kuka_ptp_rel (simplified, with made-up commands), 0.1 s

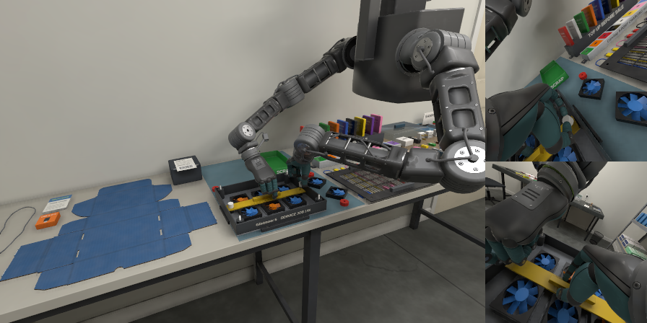R joints 63 -9 -81 40 102 -67 -62, 487 168 838, -20 -4 -98, -23 97 1, 9, tips 17 29 124, 16 61 124, 6 45 63, -11 43 56. L joints 12 45 -34 117 70 -71 -48, 379 141 846, 0 1 -100, -4 100 1, 5, tips 18 -33 107, 20 -60 109, 6 -45 62, -10 -43 56. Torso joints 378. Base. Camera 659 941 1292, -10 -92 -38, -99 13 -6

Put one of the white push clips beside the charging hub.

R: PTP_REL {A1 0.36, A2 0.19, A3 0.14, A4 0.54, A5 -0.03, A6 -0.27, A7 0.51}
R: GRIP(0.0)
R: SET_thumb({thumb_x 0.0, thumb_y -2.0, thumb_z 0.5})
R: SET_index({index_x 0.0, index_y 2.0, index_z 0.5})
R: SET_ring({ring_x 0.5, ring_y 0.0, ring_z 1.0})
L: PTP_REL {A1 0.44, A2 -0.01, A3 0.09, A4 0.80, A5 0.04, A6 -0.61, A7 0.95}
L: GRIP(0.0)
L: SET_thumb({thumb_x 1.1, thumb_y 1.5, thumb_z 0.3})
L: SET_index({index_x 0.1, index_y -1.4, index_z 0.5})
